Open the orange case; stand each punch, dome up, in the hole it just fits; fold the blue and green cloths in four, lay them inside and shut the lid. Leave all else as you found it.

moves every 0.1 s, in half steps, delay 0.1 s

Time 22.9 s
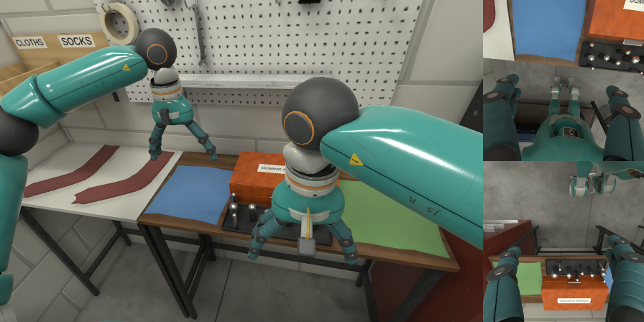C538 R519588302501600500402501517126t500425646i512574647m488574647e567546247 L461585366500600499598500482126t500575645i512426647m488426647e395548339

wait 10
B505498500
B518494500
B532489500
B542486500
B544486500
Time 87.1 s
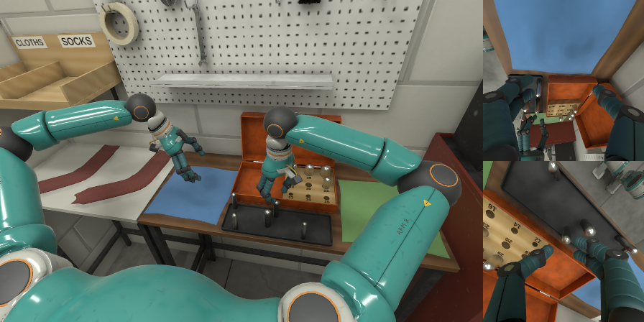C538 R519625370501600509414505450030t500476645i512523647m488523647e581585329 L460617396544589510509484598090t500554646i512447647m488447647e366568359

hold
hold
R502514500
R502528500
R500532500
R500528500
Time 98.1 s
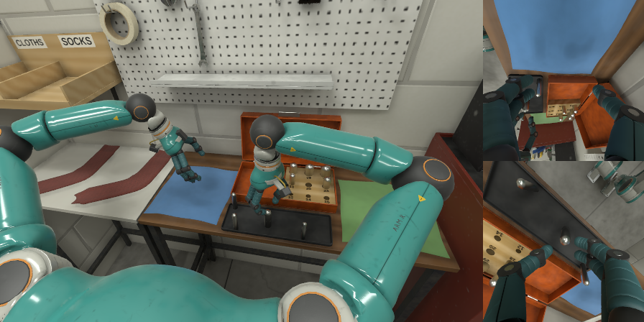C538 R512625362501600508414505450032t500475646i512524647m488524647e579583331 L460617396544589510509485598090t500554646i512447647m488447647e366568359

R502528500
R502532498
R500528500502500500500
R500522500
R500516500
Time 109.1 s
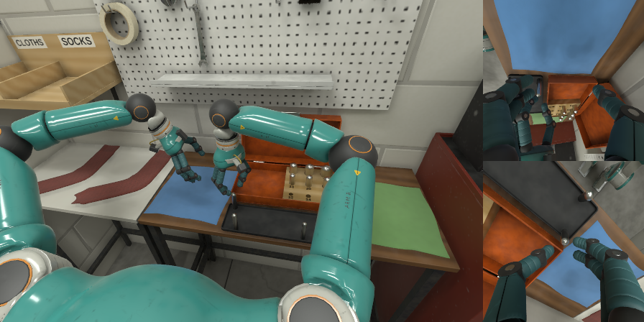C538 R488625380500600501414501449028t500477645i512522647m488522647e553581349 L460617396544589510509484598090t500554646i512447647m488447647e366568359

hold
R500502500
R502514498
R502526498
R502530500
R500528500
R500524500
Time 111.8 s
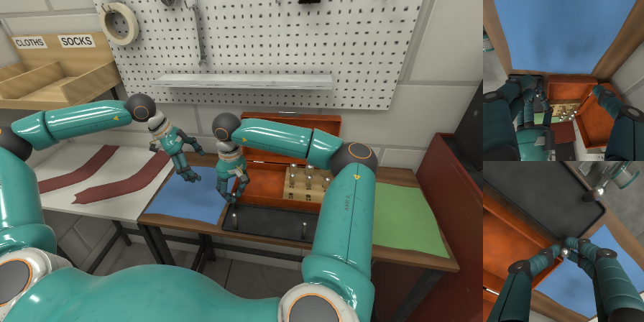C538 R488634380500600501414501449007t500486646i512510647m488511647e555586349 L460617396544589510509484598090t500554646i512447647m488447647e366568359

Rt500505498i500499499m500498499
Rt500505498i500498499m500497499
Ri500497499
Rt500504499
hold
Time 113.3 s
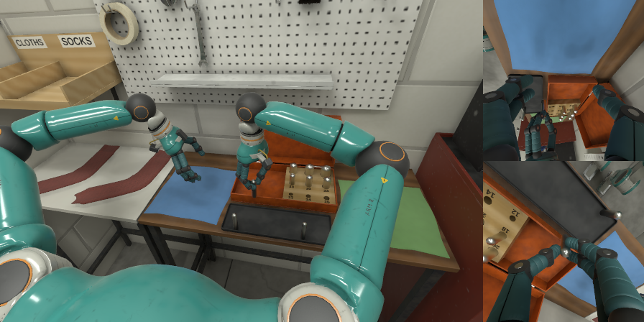C538 R509622380500600500414500449005t500488646i512510646m488511647e571581338 L460617396544589510509484598090t500554646i512447647m488447647e366568359

R604500499
R598502501
R592502502
R582504500
R574504498e530496459
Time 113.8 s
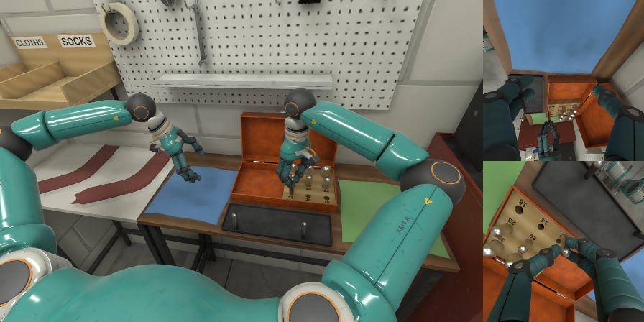C538 R534622380500600500414500449005t500488646i512510647m488511647e583583327 L460617396544589510509484598090t500554646i512447647m488447647e366568359

R566504499
R556504499
R548504500
R540504500
R532504498
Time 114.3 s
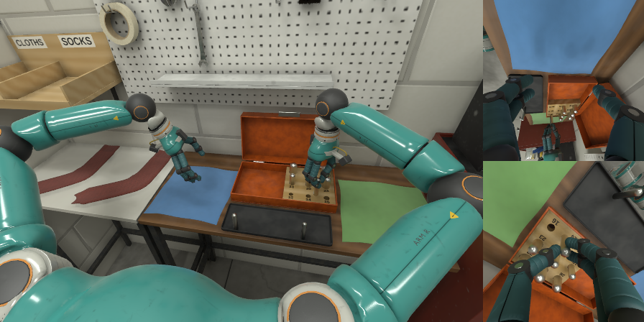C538 R552624380500600500414500449005t500488646i512510647m488511647e589583317 L460617396544589510509485598090t500554646i512447647m488447647e366568359

R524504499
R518504499
R512504499
R508504500
R506502500
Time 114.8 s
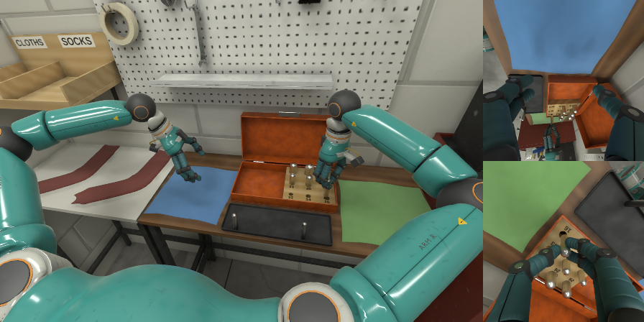C538 R558625379500600500414500449005t500488646i512510647m488511647e591584315 L460617396544589510509484598090t500554646i512447647m488447647e366568359

R504502500
hold
hold
hold
R498504500
R498508500
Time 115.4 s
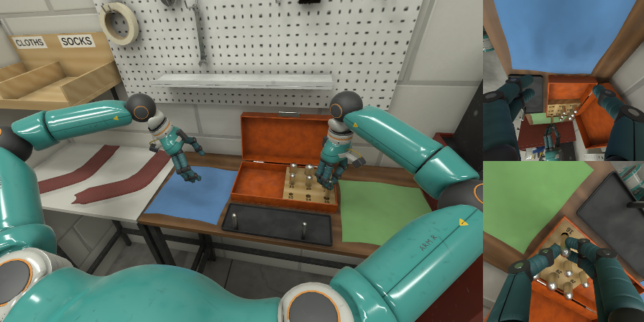C538 R558625379500600500414500449005t500488646i512510647m488511647e591584315 L460617396544589510509485598090t500554646i512447647m488447647e366568359

R500510500498500500500
R500508500
R500508500
R500510500
R500512500
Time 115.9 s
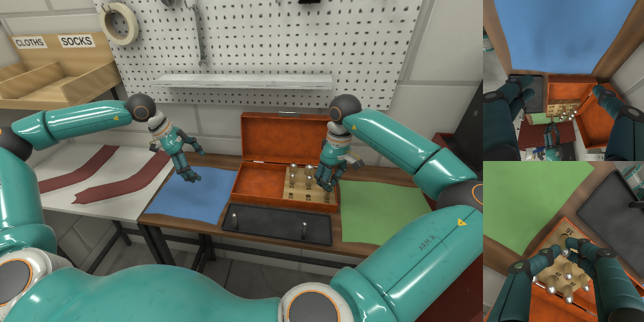C538 R558628379500600499414499449005t500488646i512510647m488511647e591585315 L460617396544589510509485598090t500554646i512447647m488447647e366568359

R500514500
R500516500
R500518500
R500514500
R500510500
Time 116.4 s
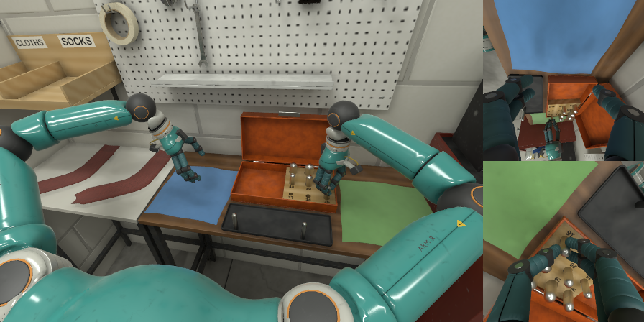C538 R558632379500600499414499449005t500488646i512510647m488511647e592586315 L460617396544589510509484598090t500554646i512447647m488447647e366568359

R500506500
R500504500
hold
hold
hold
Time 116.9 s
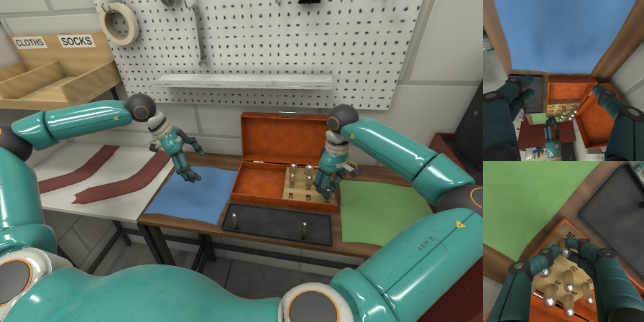C538 R558634379500600499414499449005t500488646i512510647m488511647e592587315 L460617396544589510509485598090t500554646i512447647m488447647e366568359

R500500500t500502499i500498499m500498500
Rt500499500i500499500m500499500
Rt500498500i500502500m500502500
Rt500497500i500503500m500503500
Rt500497500i500505500m500505500
Rt500494500i500508500m500507500
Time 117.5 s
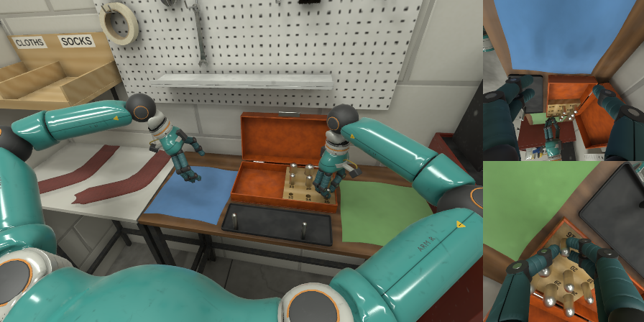C538 R558634379500600499414499449011t500485646i512513647m488513647e592587315 L460617396544589510509484598090t500554646i512447647m488447647e366568359

Ri500506500m500505500
Rt500497500
Ri500501500
hold
R500494500
R500482500
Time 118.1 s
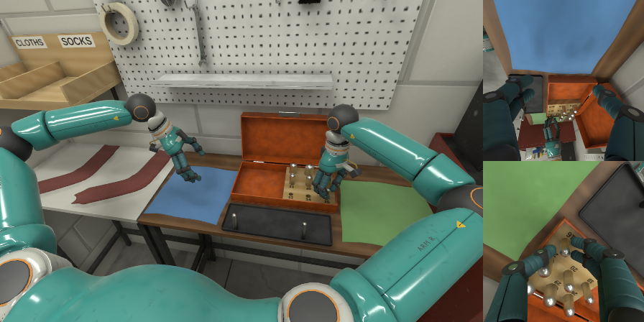C538 R558633379500600499414499449021t500480646i512519647m488518647e592587315 L460617396544589510509485598090t500554646i512447647m488447647e366568359

R500470498
R500460498
R500466498
R500484500
hold
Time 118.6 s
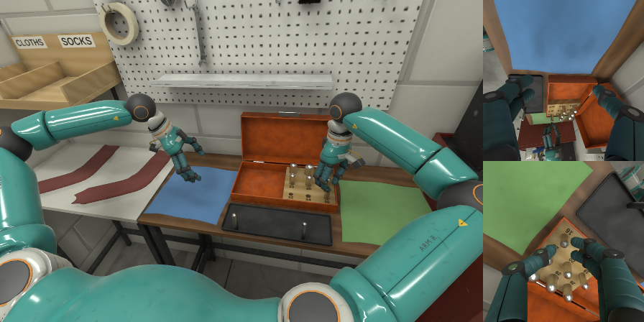C538 R558626379500600499414499449021t500480646i512519647m488518647e591584315 L460617396544589510509484598090t500554646i512447647m488447647e366568359

hold
hold
R485492485t500498500i500502500m500503500
R467484470
R446480467t500498500
R430482469e490484510
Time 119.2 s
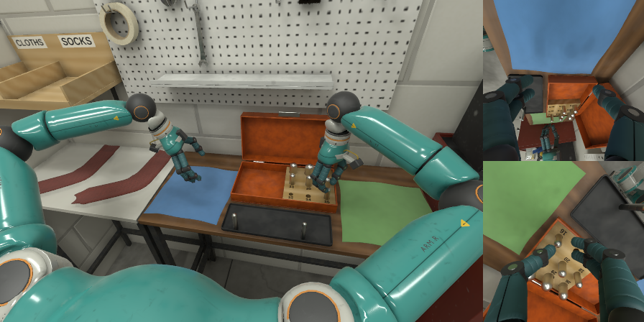C538 R553624375500600499414500449024t500479646i512520647m488520647e591583315 L460617396544589510509484598090t500554646i512447647m488447647e366568359

R415486472
R407490472
R401492475
R399494477
R401496481
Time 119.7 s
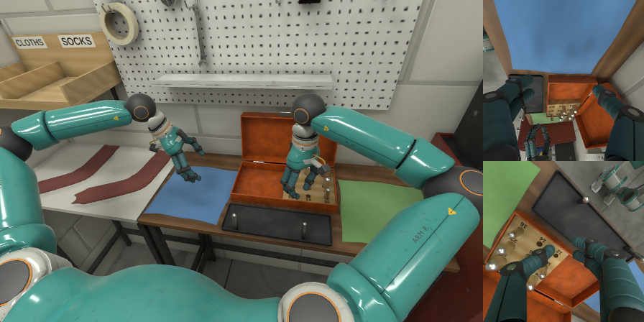C538 R531620368500600499414500449026t500478646i512521647m488521647e586581322 L460617396544589510509485598090t500554646i512447647m488447647e366568359

R405498482
R411502482e452488546
R417504484
R427504487
R437506489
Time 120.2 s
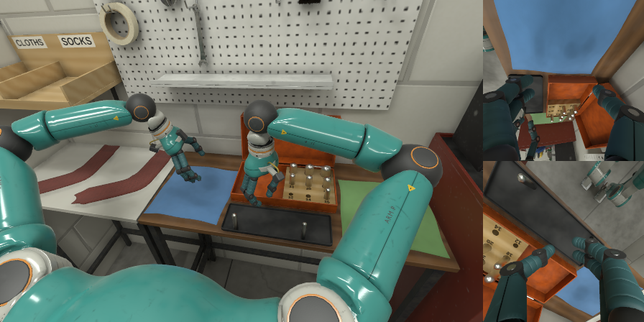C538 R506620363500600499414500449026t500478646i512521647m488521647e573578336 L460617396544589510509485598090t500554646i512447647m488447647e366568359

R447508490
R455508490
R466508492
R474510493
R484510495502500500500
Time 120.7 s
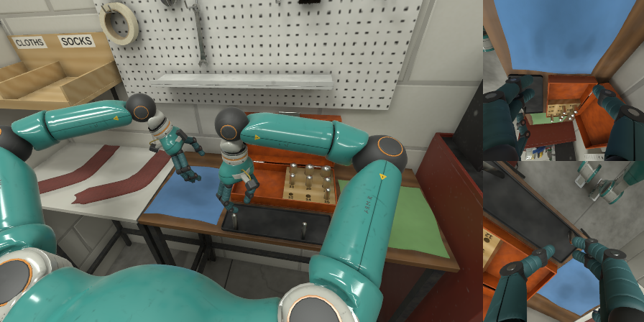C538 R491623361500600499414500449026t500478646i512521647m488521647e562578344 L460617396544589510509484598090t500554646i512447647m488447647e366568359

R490508496
R494506496
R496506498
hold
hold
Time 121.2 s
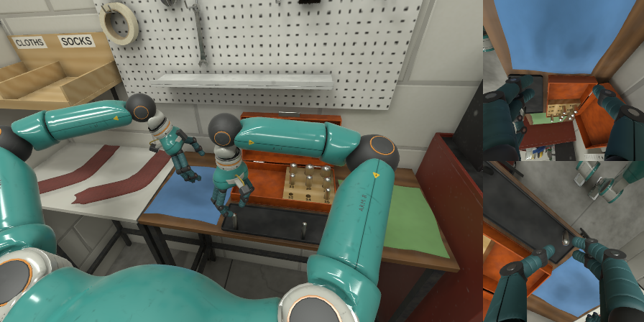C538 R489625360500600500414500449026t500478646i512521647m488521647e561578344 L460617396544589510509484598090t500554646i512447647m488447647e366568359

hold
R500514500
R500528500
R500532500
R500528500
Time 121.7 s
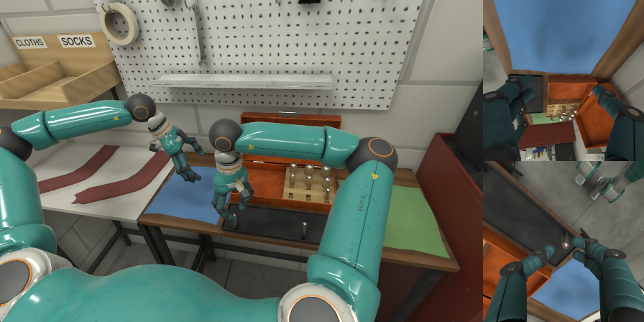C538 R489629360500600500414500449026t500478646i512521647m488521647e561581345 L460617396544589510509485598090t500554646i512447647m488447647e366568359

R500522500
R500518500
R500512500
R500506500
hold
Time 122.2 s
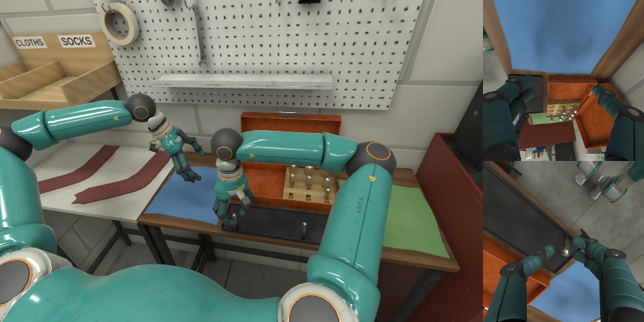C538 R489634360500600500414500449026t500478646i512521647m488521647e561583345 L460617396544589510509484598090t500554646i512447647m488447647e366568359

hold
Rt500502499i500498499m500499499
Rt500502500i500498500m500498500
Rt500505500i500495500m500495500
Rt500505500i500495500m500495500
Rt500505500i500494500m500494500
Rt500505500i500494500m500495500
Rt500505500i500495500m500495500
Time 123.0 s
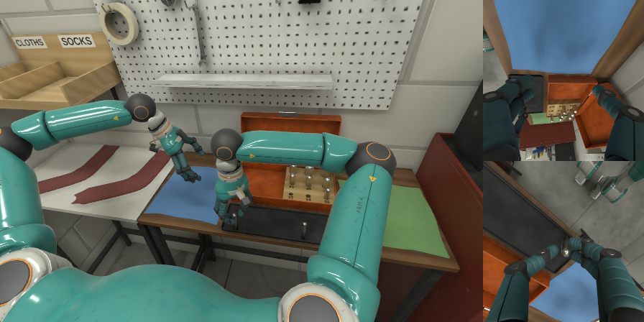C538 R489634360500600500414500449012t500485646i512514647m488514647e561583345 L460617396544589510509484598090t500554646i512447647m488447647e366568359

Rt500505500i500494500m500494500
Rt500505500i500494500m500494500
Rt500503500i500494500m500494500
Rt500503499i500498499m500498499
Rt500504498m500498498
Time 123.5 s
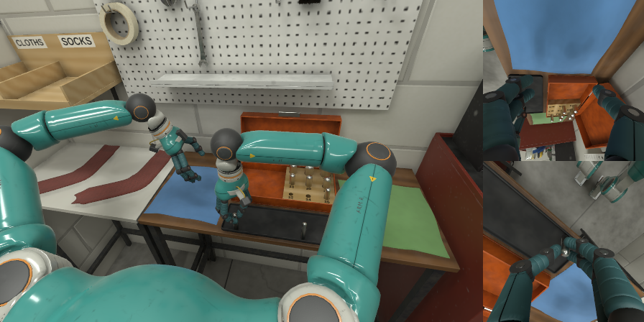C538 R489634360500600500414500449003t500489646i512508648m488510648e561583345 L460617396544589510509484598090t500554646i512447647m488447647e366568359

hold
hold
Ri500498499m500497499
hold
hold
R500488500
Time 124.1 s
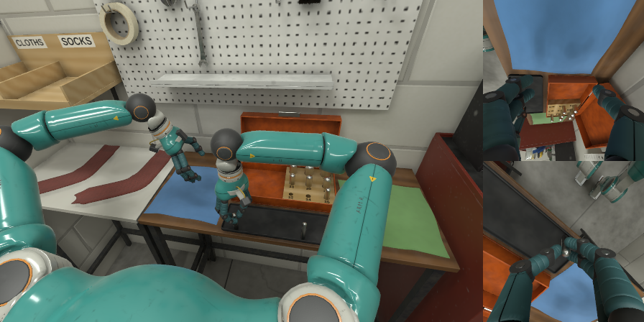C538 R489634360500600500414500449003t500490646i512509647m488511647e561583345 L460617396544589510509484598090t500554646i512447647m488447647e366568359

R502474502
R514454507
R531442513
R553450522
R571464529
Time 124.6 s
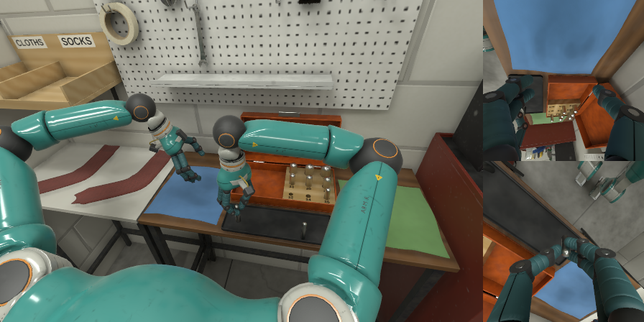C538 R494623362500600500414500449003t500490646i512509647m488511647e565578341 L459617396544589510509484598090t500554646i512447647m488447647e366568359

R586480534
R592490538e554502455
R592498538
R588504536
R584508534
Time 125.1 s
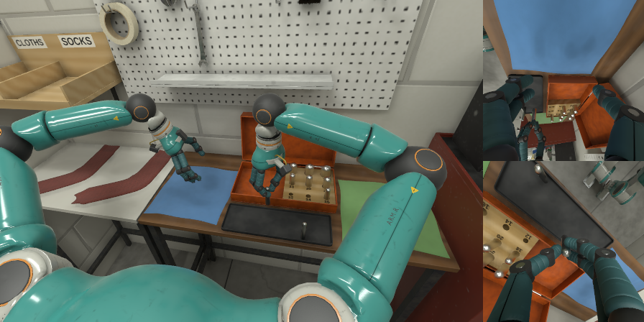C538 R515619370500600500414500449003t500490646i512509647m488511647e577579332 L460617396544589510509485598090t500554646i512447647m488447647e366568359

R578508532
R567510527
R559510523
R549510520
R541508518
